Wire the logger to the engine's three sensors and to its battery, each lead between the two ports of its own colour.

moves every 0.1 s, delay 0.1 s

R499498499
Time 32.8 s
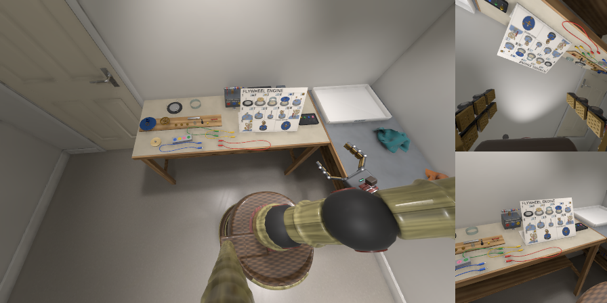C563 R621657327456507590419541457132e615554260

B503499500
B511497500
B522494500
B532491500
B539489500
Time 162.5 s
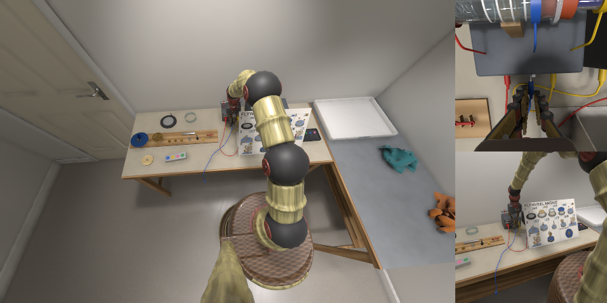C563 R515722420500600500600500509010e531583341

R501497500
R501496501
R501496502
R501497503
R501498504
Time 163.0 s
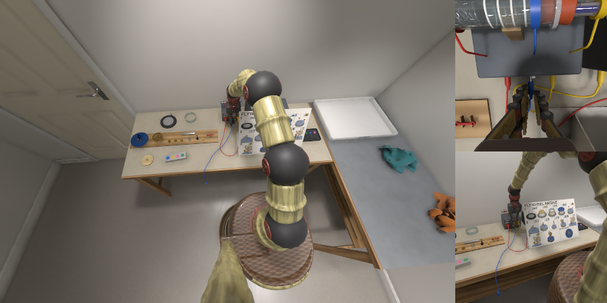C563 R515721421500600500600500509010e531583341

R500498504
R500498504
R500498505
hold
hold
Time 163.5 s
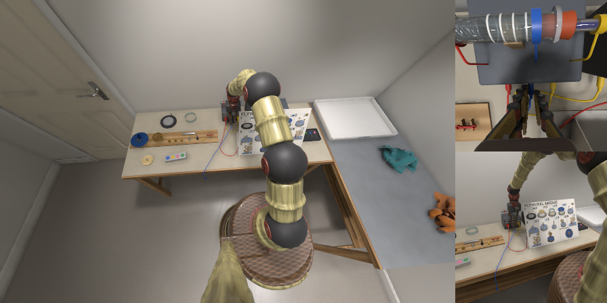C563 R515721423500600500600500509010e531585343

hold
hold
hold
R501498503
R501497505
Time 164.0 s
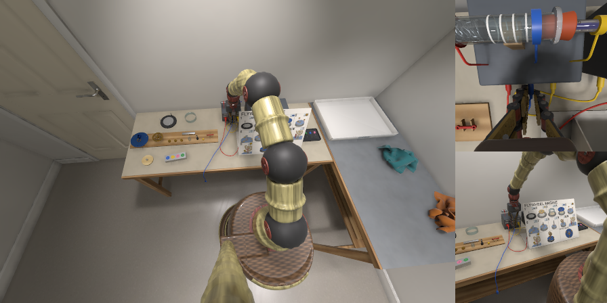C563 R515721424500600500600500509010e531585343

R501497506
R501496505
R500496506
R500495508
R500494509
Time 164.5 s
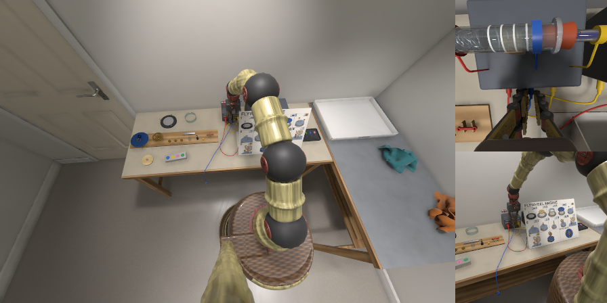C563 R514721425501600498600500509010e531587345

R500494510
R500493511
R500493511
R500492511
hold
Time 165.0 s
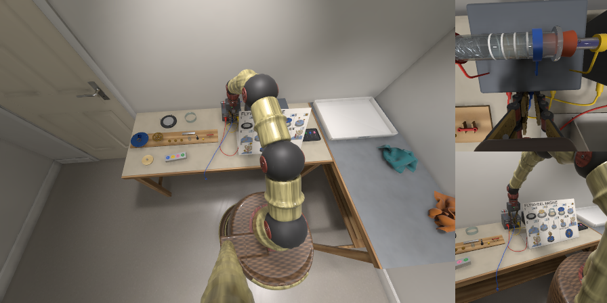C563 R514721427501600497600500509010e531589346

hold
hold
hold
hold
hold
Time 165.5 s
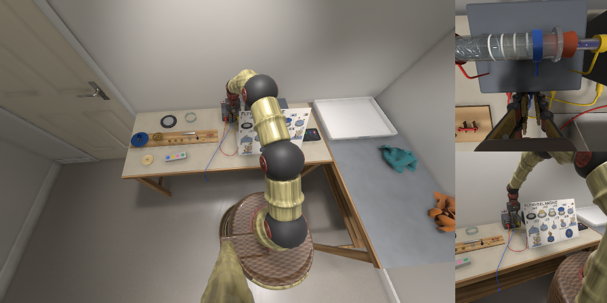C563 R514721427501600497600500509010e531589347

R500495506
R501497501
R501498498
R501498497
hold
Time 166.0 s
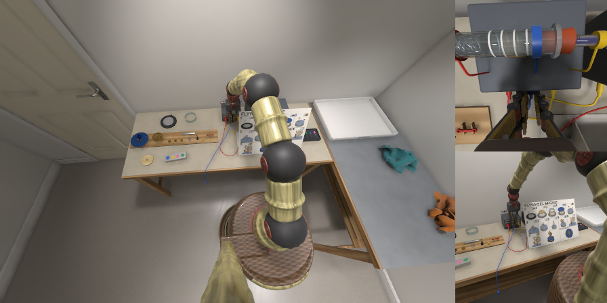C563 R514722425500600500600500509010e531586344

R502497497
hold
hold
hold
hold
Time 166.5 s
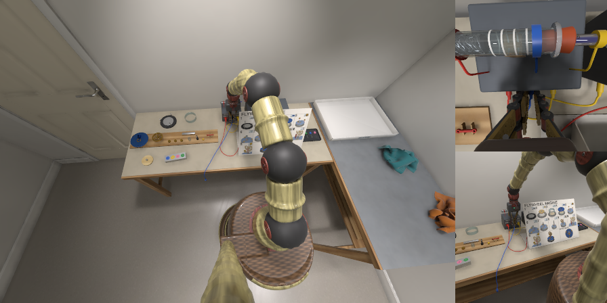C563 R515722425500600500600500509010e532586342

hold
hold
hold
hold
hold
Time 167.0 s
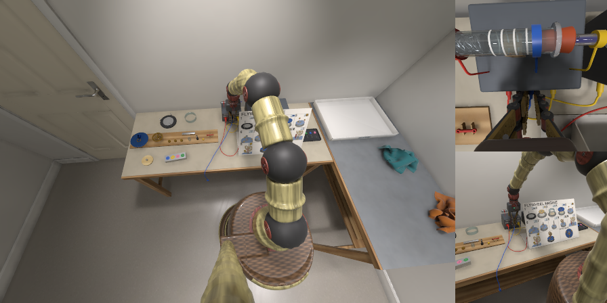C563 R515722425500600500600500509010e532586342

hold
hold
hold
hold
hold
